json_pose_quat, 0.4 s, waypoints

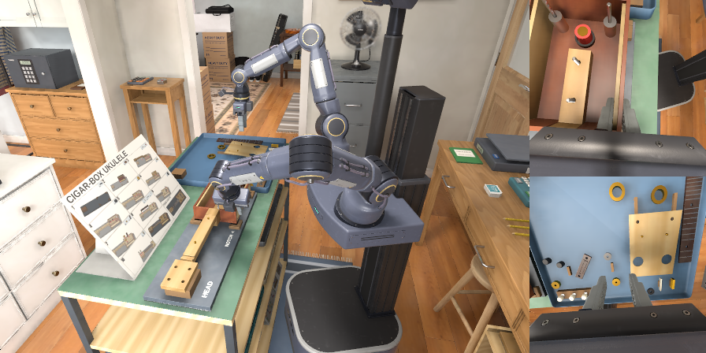R 389 -374 1027, 0 0 -100, -34 -94 0, 35. L 453 78 911, -15 -43 -89, -94 34 0, 12. Base. Camera 480 1031 1606, -11 -85 -51, -99 14 -2
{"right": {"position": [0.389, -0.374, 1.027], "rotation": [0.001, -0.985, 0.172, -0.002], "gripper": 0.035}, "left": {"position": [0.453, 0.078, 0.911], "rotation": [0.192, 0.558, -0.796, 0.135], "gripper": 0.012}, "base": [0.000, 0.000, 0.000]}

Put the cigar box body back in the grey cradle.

{"right": {"position": [0.389, -0.374, 1.028], "rotation": [-0.002, -0.986, 0.168, 0.000]}, "left": {"position": [0.452, 0.079, 0.910], "rotation": [0.188, 0.557, -0.797, 0.137], "gripper": 0.000}, "base": [0.000, 0.000, -0.001]}
